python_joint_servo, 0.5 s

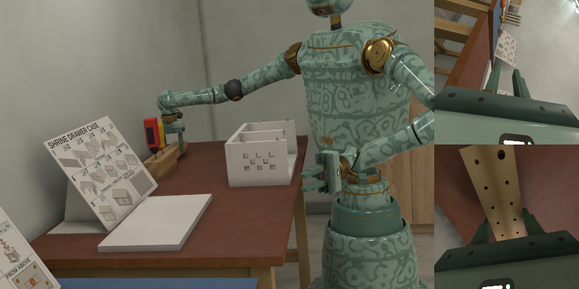R joints 62 51 -35 48 94 -112 151, 530 -567 842, -1 0 -100, -79 62 1, 60. L joints 30 66 -65 115 -27 -82 -131, 516 384 898, 96 27 -1, 1 0 100, 26. Torso joints 293. Base. Camera 1249 1474 1297, -40 -89 -21, -90 43 -11
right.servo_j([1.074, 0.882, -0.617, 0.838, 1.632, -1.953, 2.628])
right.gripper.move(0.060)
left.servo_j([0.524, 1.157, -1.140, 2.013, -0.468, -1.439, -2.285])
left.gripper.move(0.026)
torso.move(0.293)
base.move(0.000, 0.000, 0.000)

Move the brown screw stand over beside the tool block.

right.servo_j([1.071, 0.878, -0.618, 0.829, 1.623, -1.938, 2.618])
right.gripper.move(0.050)
left.servo_j([0.524, 1.157, -1.141, 2.011, -0.469, -1.439, -2.284])
